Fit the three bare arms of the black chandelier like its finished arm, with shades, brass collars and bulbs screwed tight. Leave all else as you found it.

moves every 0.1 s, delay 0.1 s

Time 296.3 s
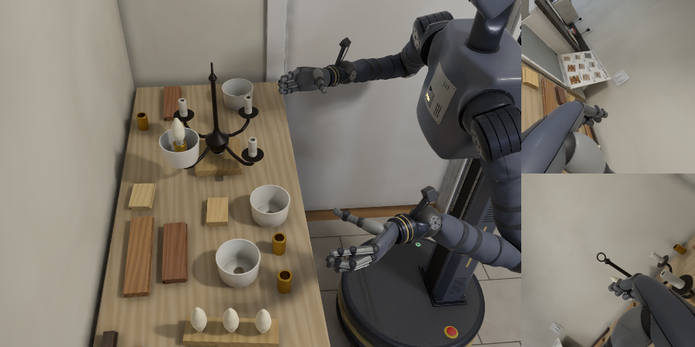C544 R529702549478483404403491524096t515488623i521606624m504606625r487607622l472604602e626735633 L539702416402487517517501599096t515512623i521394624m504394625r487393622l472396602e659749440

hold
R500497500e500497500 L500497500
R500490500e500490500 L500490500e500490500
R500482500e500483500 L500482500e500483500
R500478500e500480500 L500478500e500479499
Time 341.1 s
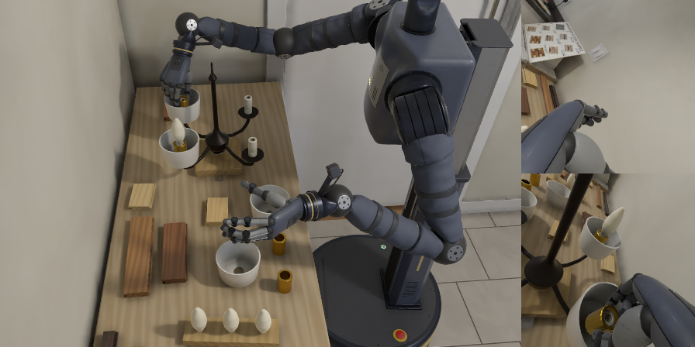C544 R441724561500600500464500407023t517521625i515572626m507545569r490541563l479541557e518700606 L489691426404487527527501596096t515512623i521394624m504394625r487393622l472396602e610738438

Rt481506500i517494500
Rt482509500i516491500
R500500500t491511499i508490499
Rt504514500i499488498
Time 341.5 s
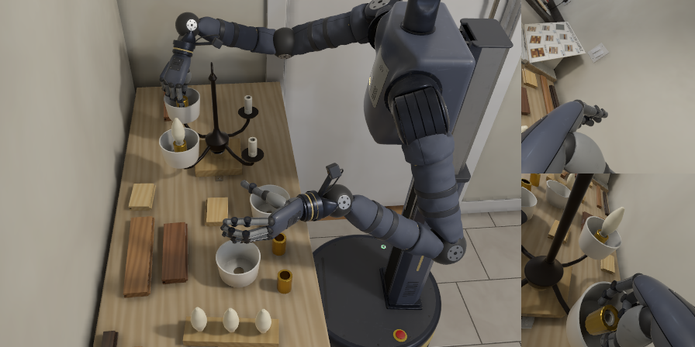C544 R441724561500600500464500407015t496526625i533566626m507545569r490541563l479541557e518700606 L488691426404487527527501596096t515512623i521394624m504394625r487393622l472396602e610738438

Rt513517499i492484496
Rt515518498i491484495
Rt516512499i492488495
Rt516511499i491488495
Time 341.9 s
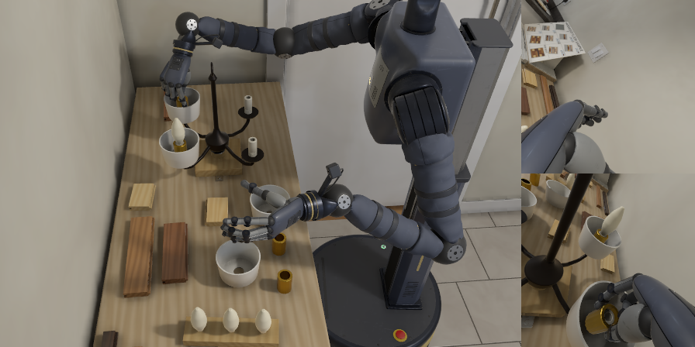C544 R441724561500600500464500407005t499532625i532560625m507545569r490541563l479541557e518700606 L488691426404487527527501596096t515512623i521394624m504394625r487393622l472396602e610738438

Rt516512498i490488495
Rt517514496i491487494
Rt516516495i491486494
Rt515518494i492485494
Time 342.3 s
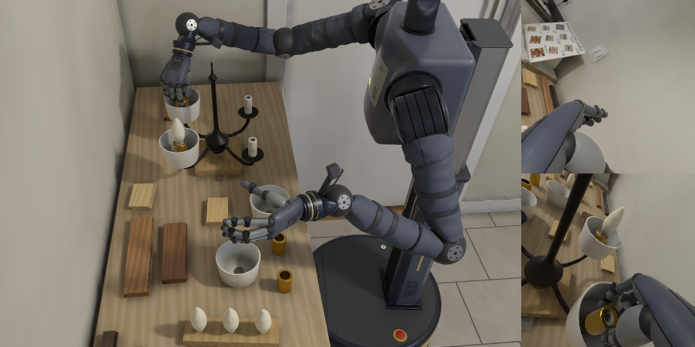C544 R441724561500600500464500407013t505527625i526565626m507545569r490541563l479541557e518700606 L488691426404487527527501596096t515512623i521394624m504394625r487393622l472396602e610738438

Rt514519494i493484494
Rt512520494i496483495
hold
Rt502499499i498503500
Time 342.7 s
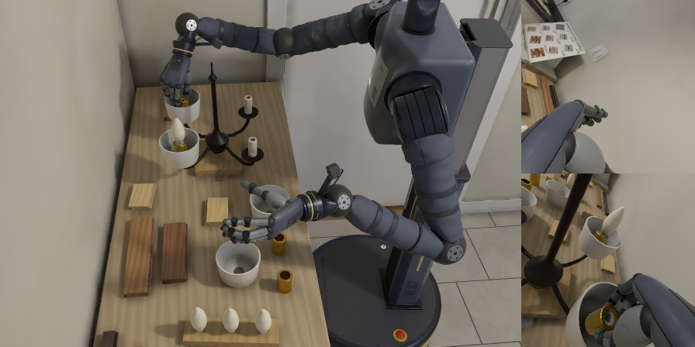C544 R441725561500600500464500407017t516524625i515568626m507545569r490541563l479541557e518700606 L488691426404487527527501596096t515512623i521394624m504394625r487393622l472396602e610738438

Rt500496499i499505500
Rt497496500i501505500
Rt491498500i508502500
Rt484503500i516497500
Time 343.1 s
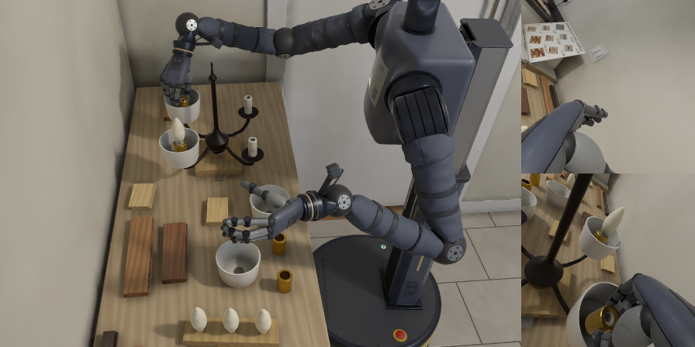C544 R441724561500600500464500407023t516521625i515573626m507545569r490541563l479541557e518700606 L489691426404487527527501596096t515512623i521394624m504394625r487393622l472396602e610738438

Rt481508500i518492500
Rt487510500i512491500
Rt498512500i502489499
Rt510516499i493485496
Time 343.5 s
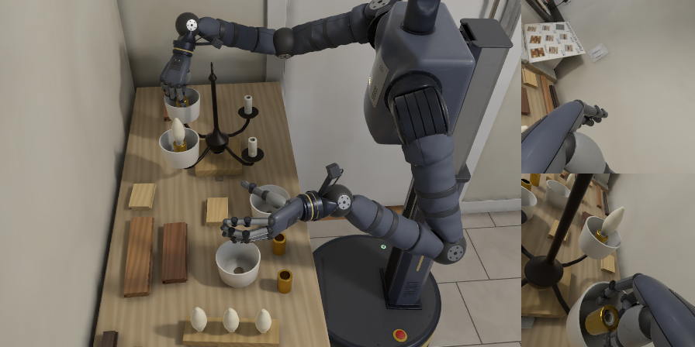C544 R441724561500600500464500407012t496528625i534565626m507545569r490541563l479541557e518700606 L488691426404487527527501596096t515512623i521394624m504394625r487393622l472396602e610738438

R500500500t515519498i490483494
Rt516512499i492487496
hold
Rt516511498i491487495
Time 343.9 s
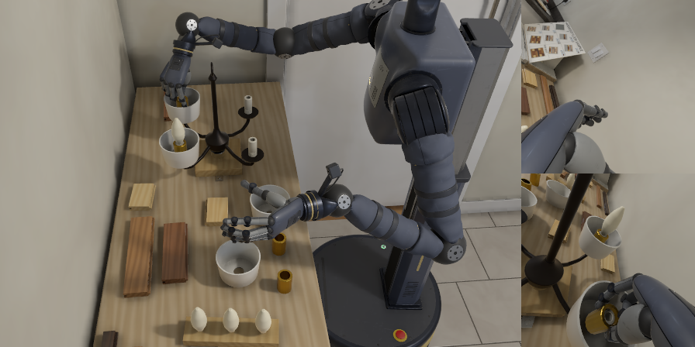C544 R441724561500600500464500407007t500531625i531561625m507545569r490541563l479541557e518700606 L488691426404487527527501596096t515512623i521394624m504394625r487393622l472396602e610738438

Rt516513497i491487494
Rt516515496i491487494
Rt515517495i491486494
Rt514518494
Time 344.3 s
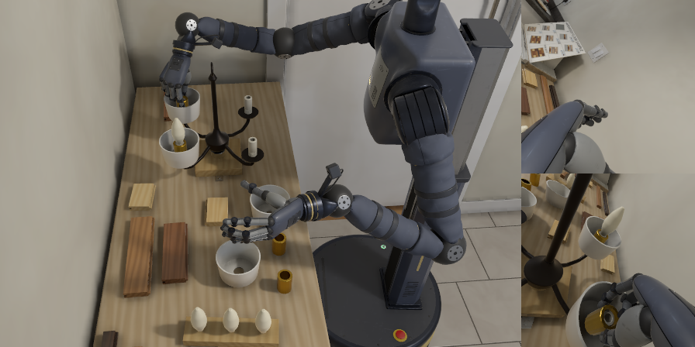C544 R441724561500600500464500407014t507526625i525565626m507545569r490541563l479541557e518700606 L488691426404487527527501596096t515512623i521394624m504394625r487393622l472396602e610738438

Rt513520494i494483495
hold
Rt504500499i497502500
Rt501496499i499504500
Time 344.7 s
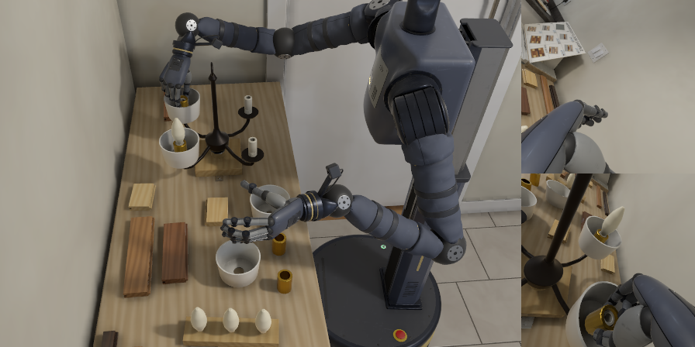C544 R441725561500600500464500407017t517525625i514568626m507545569r490541563l479541557e518700606 L488691426404487527527501596096t515512623i521394624m504394625r487393622l472396602e610738438

Ri500505500
Rt494497500i505503500
Rt486501500i513499500
Rt481506500i518493500
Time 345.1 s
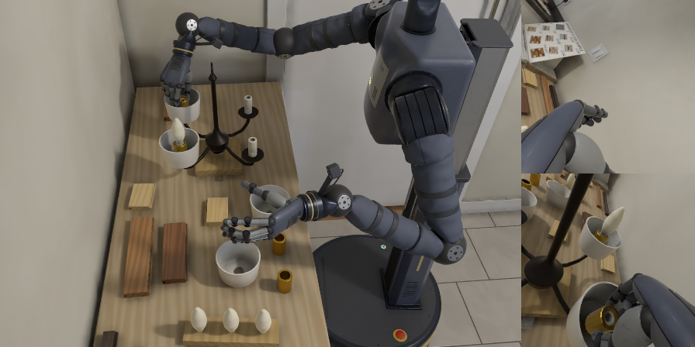C544 R441724561500600500464500407024t514520624i517573626m507545569r490541563l479541557e518700606 L488691426404487527527501596096t515512623i521394624m504394625r487393622l472396602e610738438

Rt483510500i515491500
R500500500t494511500i506490499
Rt505514500i496487498
Rt513517499i490483495
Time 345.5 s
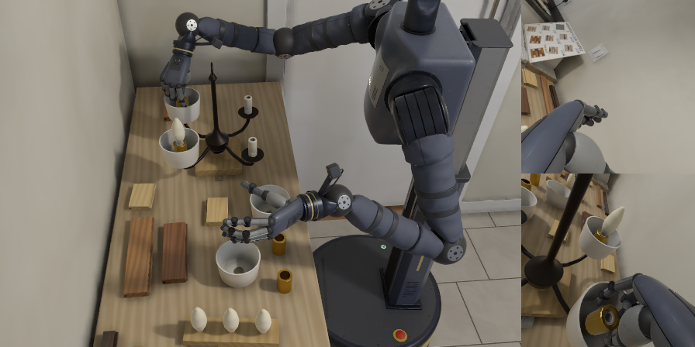C544 R441724561500600500464500407009t496530625i534563625m507545569r490541563l479541557e518700606 L488691426404487527527501596096t515512623i521394624m504394625r487393622l472396602e610738438

Rt517512500
Rt516511499i492487495
Rt516512498i492487495
Rt515513497i491487494
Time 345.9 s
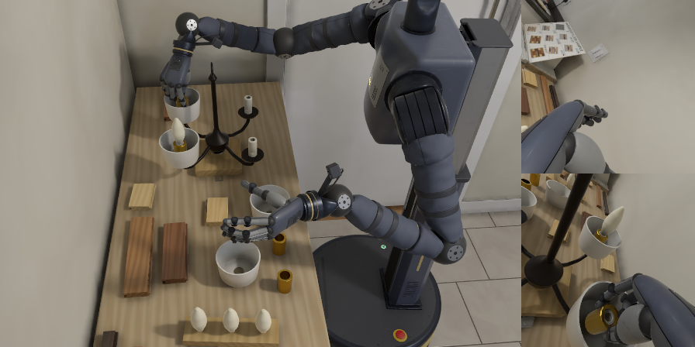C544 R441724561500600500464500407009t501529625i530562626m507545569r490541563l479541557e518700606 L488691426404487527527501596096t515512623i521394624m504394625r487393622l472396602e610738438

Rt515515496i491487494
Rt516516495i492486494
Rt515518494i493485494
Rt513519494i494483494
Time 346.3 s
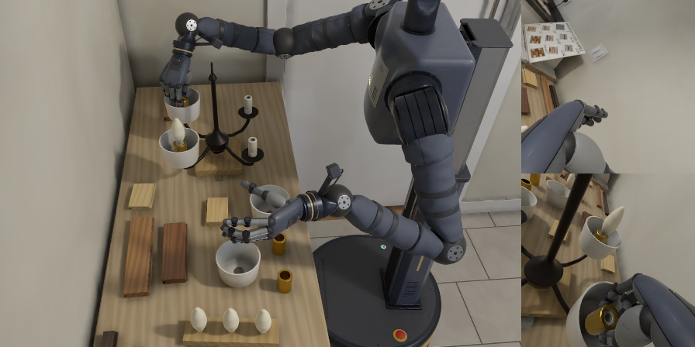C544 R441725561500600500464500407015t509525625i522567626m507545569r490541563l479541557e518700606 L488691426404487527527501596096t515512623i521394624m504394625r487393622l472396602e610738438

Rt511520494
Rt504500499i497501500
Rt502498499i499503500
Rt501496499i499505500
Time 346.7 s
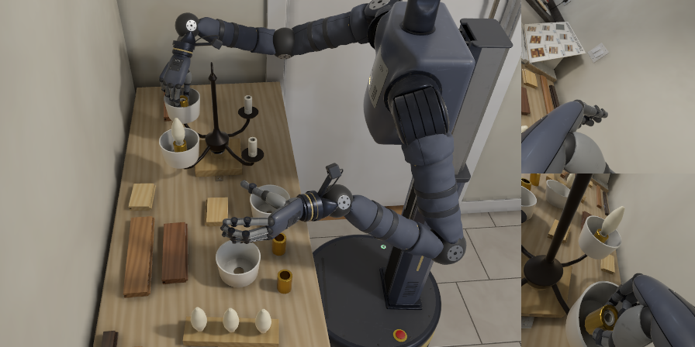C544 R441725561500600500464500407019t517523625i515569625m507545569r490541563l479541557e518700606 L488691426404487527527501596096t515512623i521394624m504394625r487393622l472396602e610738438

Rt497497500i502503500
Rt489499500i509501500
Rt482505500i516496500
Rt482509500i518492500
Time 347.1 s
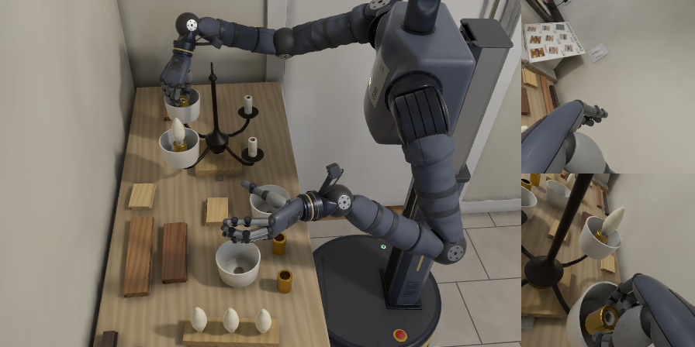C544 R441724561500600500464500407023t510521624i520573626m507545569r490541563l479541557e518700606 L488691426404487527527501596096t515512623i521394624m504394625r487393622l472396602e610738438

Rt489510500i510491500
Rt501513500i501488499
Rt511517499i492484496
Rt514518498i490483495
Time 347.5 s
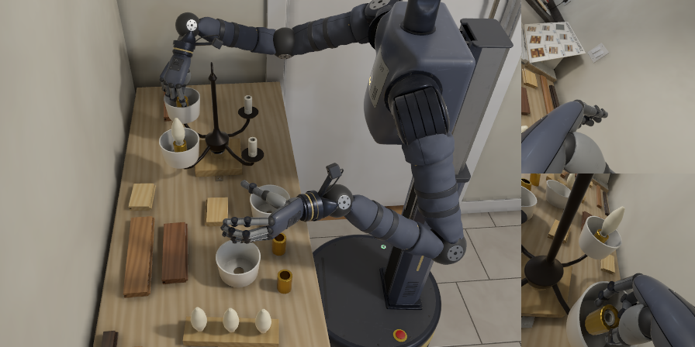C544 R441725561500600500464500407007t497531625i533561625m507545569r490541563l479541557e518700606 L488691426404487527527501596096t515512623i521394624m504394625r487393622l472396602e610738438

Rt516511500i492487496
Rt516511499i492487495
Rt516512498i491487495
Rt516514496i491487494
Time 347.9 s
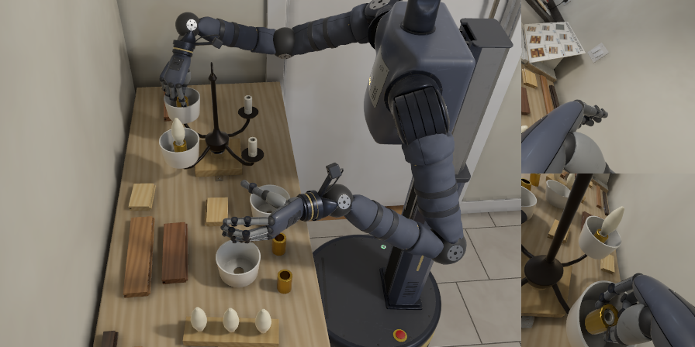C544 R441724561500600500464500407009t501529625i530562626m507545569r490541563l479541557e518700606 L488691426404487527527501596096t515512623i521394624m504394625r487393622l472396602e610738438

Rt516515495i491486494
Rt515517495i492485494
Rt514519494i493484494
Rt512520494i495483494
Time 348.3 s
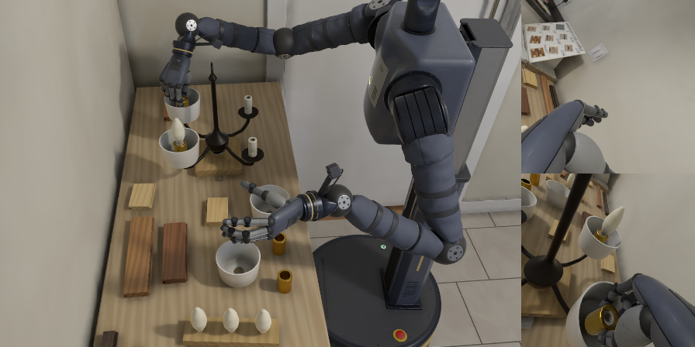C544 R441725561500600500464500407016t510525625i521567626m507545569r490541563l479541557e518700606 L488691426404487527527501596096t515512623i521394624m504394625r487393622l472396602e610738438

Rt510521494
Rt503499499i497502500
Rt501496499i499505500
Rt499496499i500505500
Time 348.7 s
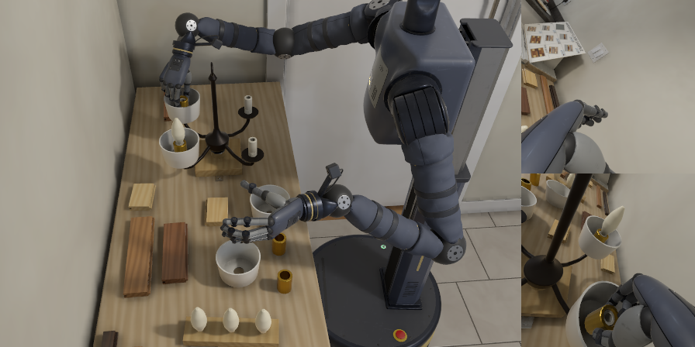C544 R441725561500600500464500407019t517523625i514570626m507545569r490541563l479541557e518700606 L488691426404487527527501596096t515512623i521394624m504394625r487393622l472396602e610738438

Rt493498500i507502500
Rt485502500i514498500
Rt481507500i518493500
Rt485510500i513491500
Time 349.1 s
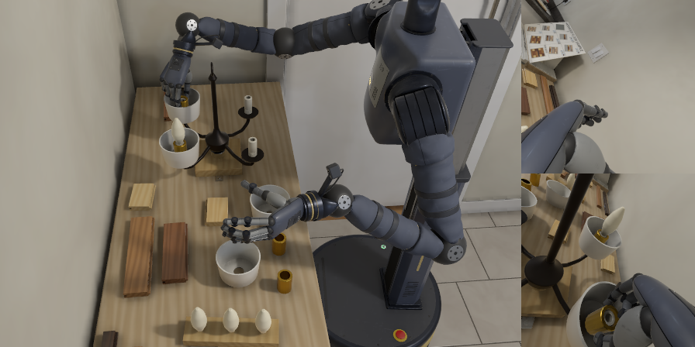C544 R441725561500600500464500407022t506522625i525572626m507545569r490541563l479541557e518700606 L488691426404487527527501596096t515512623i521394624m504394625r487393622l472396602e610738438

Rt496512500i504489499
Rt508515500i495486497
R500500500t514518499i491483495
Rt516512500i492487496
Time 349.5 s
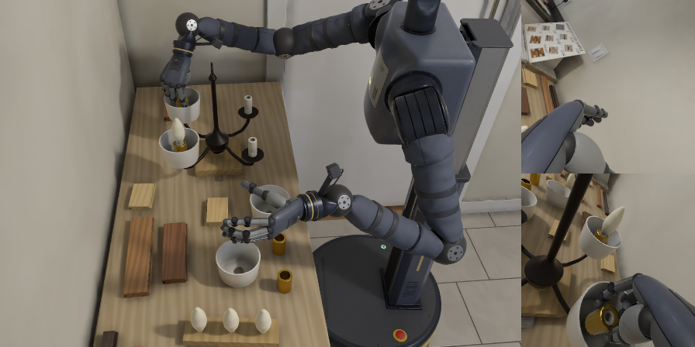C544 R441725561500600500464500407006t498532625i532561625m507545569r490541563l479541557e518700606 L488691426404487527527501596096t515512623i521394624m504394625r487393622l472396602e610738438

Rt516511499
Rt516511498i491487495
Rt516513497i491487494
Rt515515496i490487494
